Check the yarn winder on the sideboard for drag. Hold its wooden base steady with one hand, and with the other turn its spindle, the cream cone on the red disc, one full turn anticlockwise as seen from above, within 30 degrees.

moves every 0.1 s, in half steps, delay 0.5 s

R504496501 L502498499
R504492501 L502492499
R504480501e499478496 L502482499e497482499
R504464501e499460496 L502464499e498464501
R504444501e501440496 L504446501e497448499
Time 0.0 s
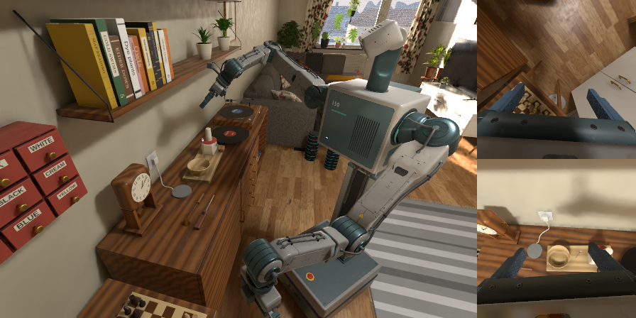C533 R457594519432573505509501600110e545547592 L513669323500600500550500414110e586648366

R504432501e504426492 L504432501e496440499
R504432501e502428493 L504434501e497442499
R504436499e502432493 L502436499e497442499
R504444499e499440496 L502446499e497444499
R502446499e499440496 L502446499e497444499
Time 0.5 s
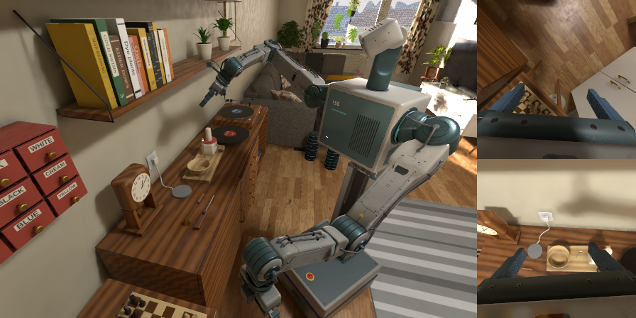C533 R457591519432573505509501600110e545542592 L513666323500600500550500414110e586644366

R503448501e497444497 L502448499e500446500
R504446501e499444496 L504446499e500446500
R504448501e497446499 L504450499e500448500
R506458500e494456500 L504460499e503450501
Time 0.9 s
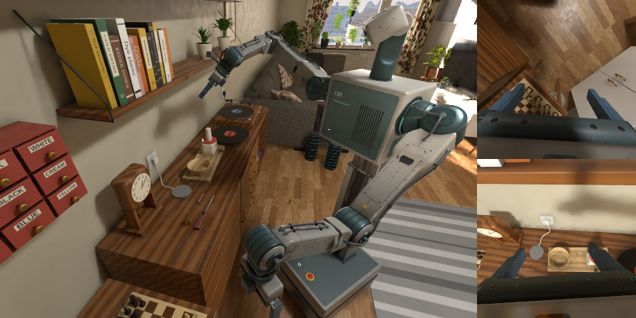C533 R457580519432573505509501600110e546532591 L513655323500600500550500414110e585634365

R504474501 L503476501
hold
L503496501
hold
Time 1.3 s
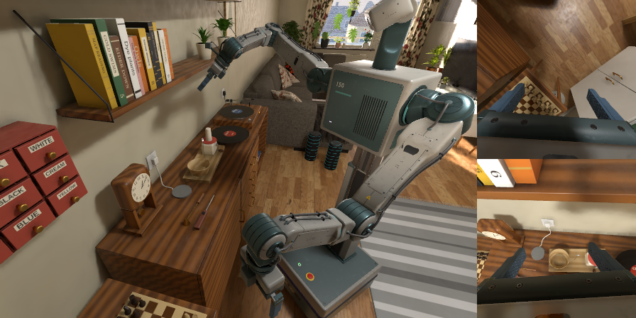C533 R457572519432573505509501600110e546523591 L513647323500600500550500414110e585626365

hold
hold
L504496499
R503506501500500500482 L498500507503500503482
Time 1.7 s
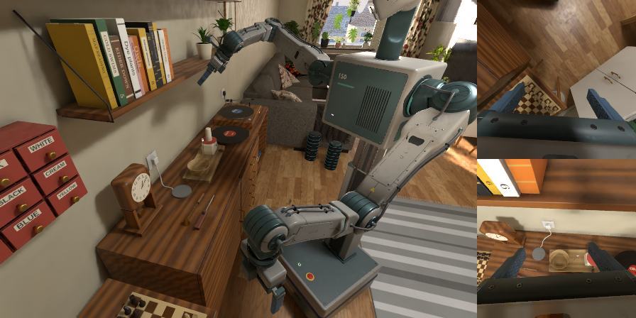C533 R457568519432573505509501600110e545521592 L513643324500600500550500414110e586622366

R499528503497500499500 L488508526510498505500
R495556504494502496463 L477518548518494509463
R491582505492502494500 L466526571525492510500
R489606506489504493460 L460528591534490511477
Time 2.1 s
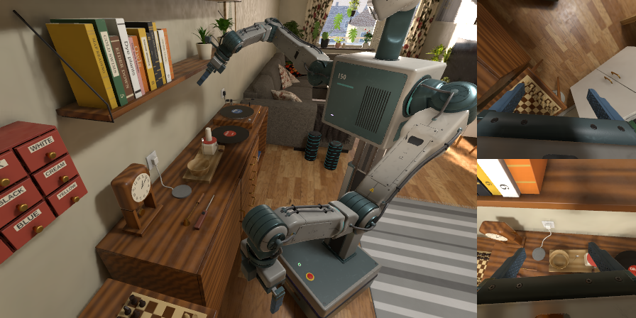C533 R457568519432573505509501600110e545521592 L513643324500600500550500414110e586622366

R491622503485506493473e466702512 L458530604540488511500
R492632501482510491472e475688502 L459528612544488510481
R494636496482514491500e488688491 L460526616547486507500e494506530
R495638493482518491482 L465520616547486502482
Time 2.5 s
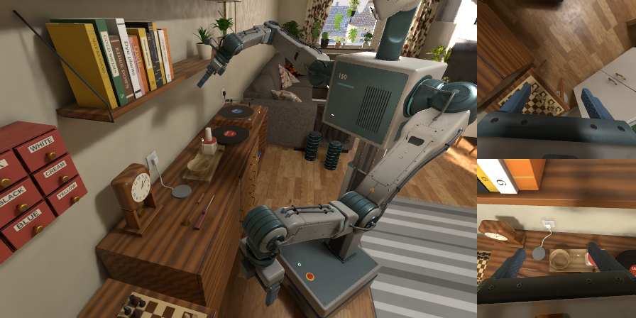C533 R456573519433574504509503600093e542531594 L510645328497600506552507415073e585623368

R498636488480522490500 L471516616548486498500
R498636488477526489482 L475514615547486494482
R494632489475532490500 L479512614545486490500
R494624489475536490500 L480510613545486488500
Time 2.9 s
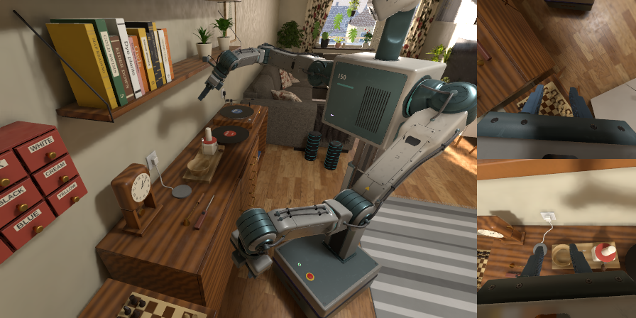C533 R454594520437578500513511598036e538561595 L503650346490596527556528422036e585625372

R493616487475538490500 L482510610546486486500
R493606487476540492500 L483508608545486484500
R493602487476540492500 L483506603545486482500
R492598490478542493500 L485506603542486481500
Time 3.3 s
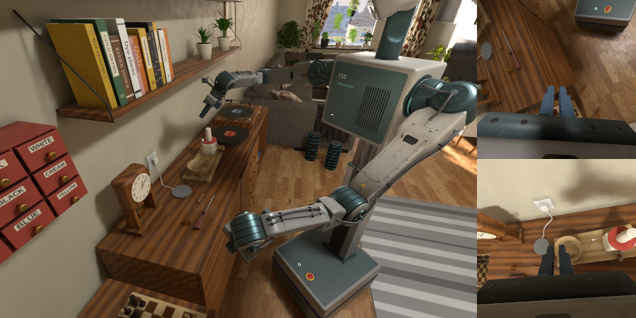C533 R452617518441581498527522594000e540592589 L498654365489585551563546437000e583625378

R492596490478542493500 L487504600541486479500
R491594493480542492500 L488504598540486475500
R492592490480540492500 L486504594539486473500
R493588492483538493500 L486504592537486472500
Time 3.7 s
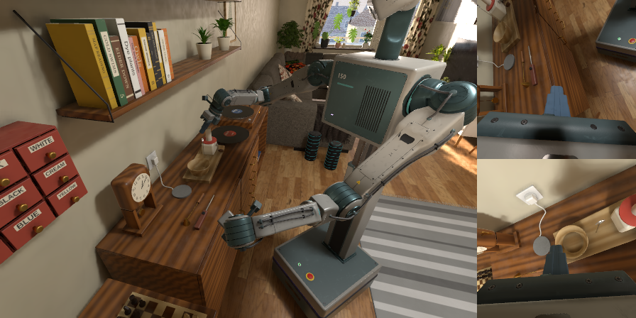C533 R450638516446584498548533581000e543613579 L494656384490570571572554456000e582626383

R495580491485534495500 L487502589537486472500
R497570492490528495500 L488500587536488470500
R499558492492522496500 L489500584535488468500
R500540494486530496500 L491500582533490467500
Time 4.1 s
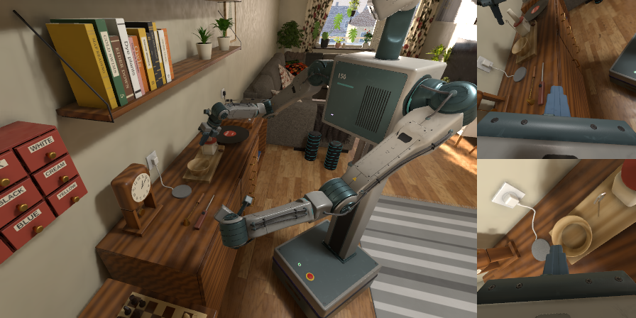C533 R448655515450586500567539563000e547626568 L491657401492553585582552475000e580625388

R501520497474552499500 L492500579532490465500
R502504499460578501500 L495498576530492466500
R504498501448602503500 L496498573529492467500
R504496501440616504500 L499498564525492468500
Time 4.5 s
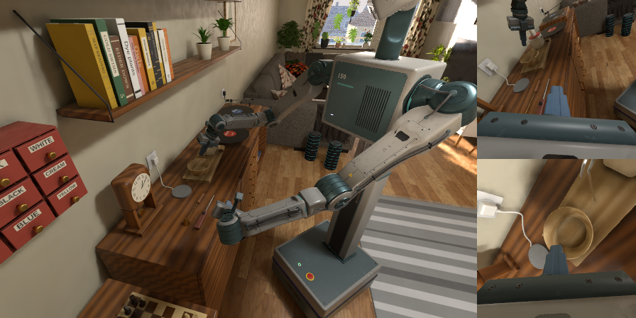C533 R447669514453588502579541545000e549634560 L489658416493535593591541492000e578624393

R504496499436624504500 L499498558524494470500
R502496499436624504500 L501498546519496474500
R502496499436626504500 L502496535514496480500
R502496499436626504500 L504496524510498486500
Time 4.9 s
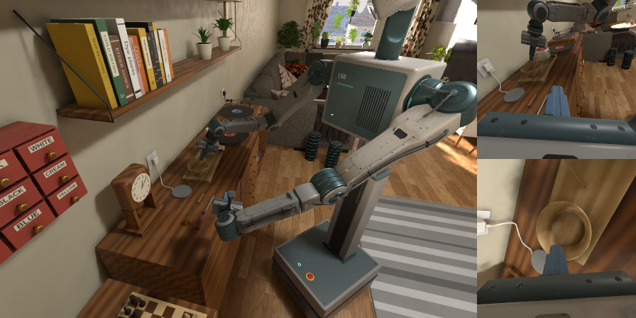C533 R447673513454589503589545511000e549636558 L487659430493518598598522503000e575621396

R502496499436626504500 L505496513
R502496499436624504500
R502496499436624504500
R502496499436626504500
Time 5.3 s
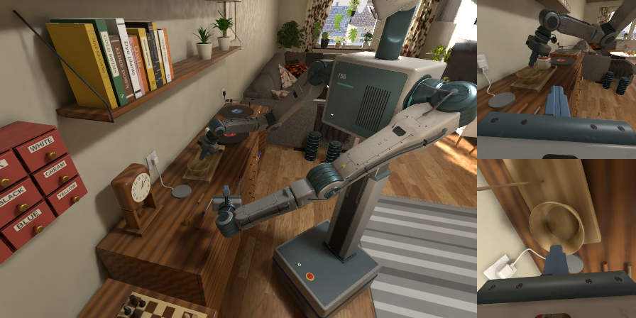C533 R447673513454589503568537437000e549636558 L486659439492507599600504507000e572617398

R504496499436626504500
R504496499436626504500
R504496499436626504500
R503496501434626504500
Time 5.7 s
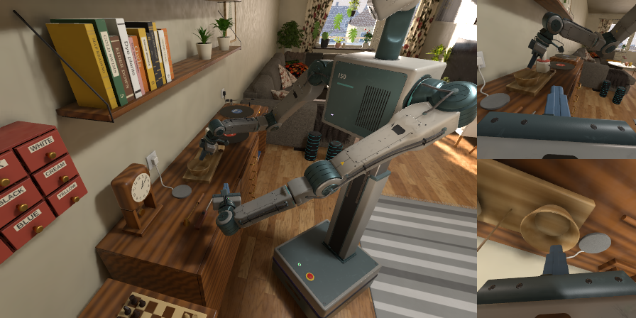C533 R447673513454589503505506400000e549636558 L486659442492504600600499508000e571615398

R503496501434626504500
R503496501436626504500
R502496499436624504500
R502496499440616504500
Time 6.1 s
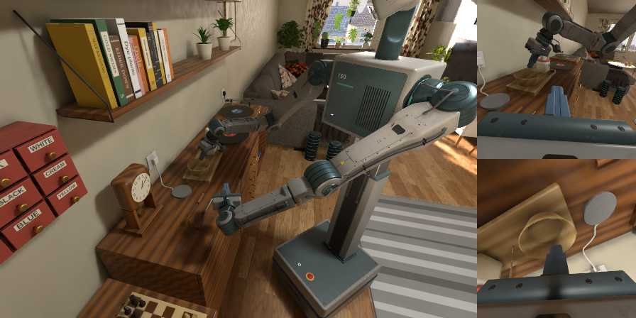C533 R447673513454589503438471427000e549636557 L486659441492504600600499508000e571615398

R504498499448602503500
R504496499463574503500
R504496499477542502500
hold
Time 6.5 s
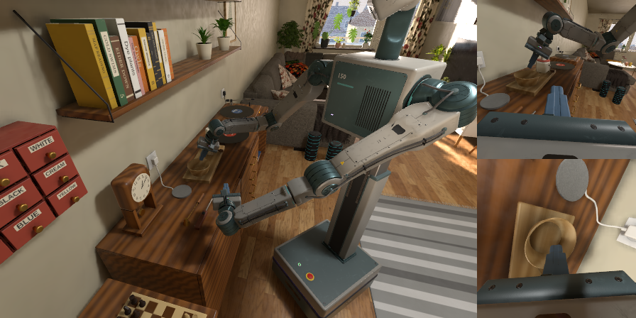C533 R447673513454589503411454500000e549636558 L486659441492504600600499508000e571616398

hold
hold
hold
hold
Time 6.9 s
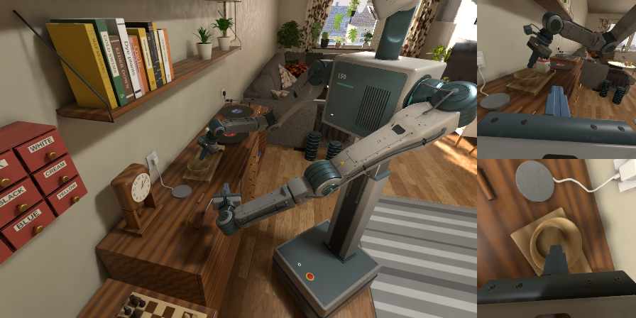C533 R447673513454589503429461558000e549636558 L486659441492504600600499508000e571616398

hold
R504494499
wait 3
R500510500500502500500
R496526501
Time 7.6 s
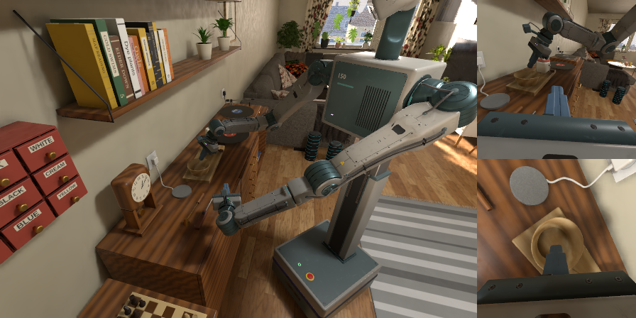C533 R447673513454589502431463562000e549635558 L486659441492504600600499508000e571615398

R492546501499502498500
R490556501499502498500
R493564498
R499562496499502498500
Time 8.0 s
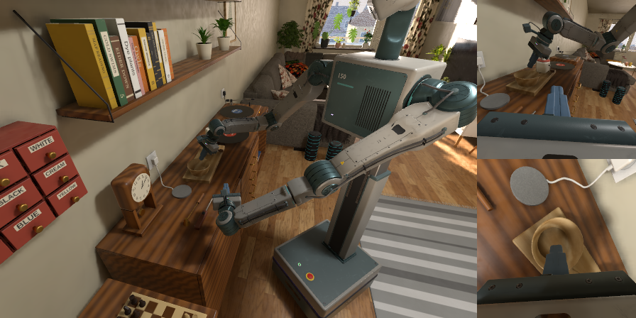C533 R447673513454589502431463562000e549635558 L486659441492504600600499508000e571615398

R507550491
R514534486497500499500
R520518478
R527506475498498501500
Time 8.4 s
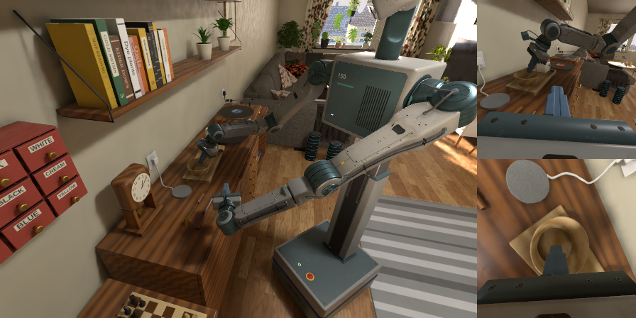C533 R445682513455589503432464563000e550638554 L486659441492504600600499508000e571615398

R537500472498498501500
R548496468497496499500
R564498458495496498500
R575498454493496498500
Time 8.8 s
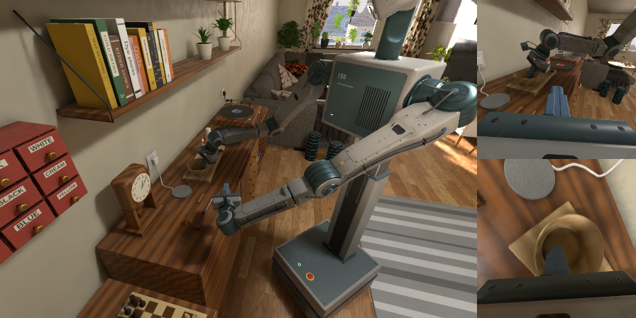C533 R446689511456590502431465564000e552641550 L486659441492504600600499508000e571616398

R581498452
R582498456495496498500
R583498460495496498500
R583498464492496496500
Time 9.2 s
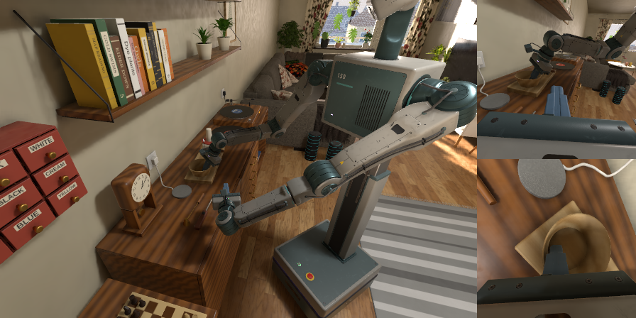C533 R453690507456590500430466563000e557643550 L485659442492504600600499508000e571616398

R586498467
R587498469494496496500
R589498471494496496500
R588498473494496496500
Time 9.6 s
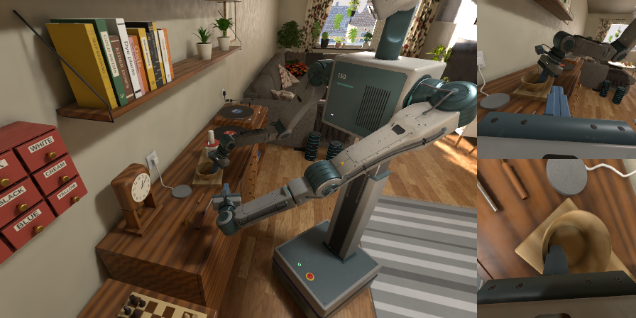C533 R465690500457590496428469562000e565646551 L486659441492504600600499508000e571616398

R581498478494498496500
R571498484495498498500
R555496489
R542496492497498499500
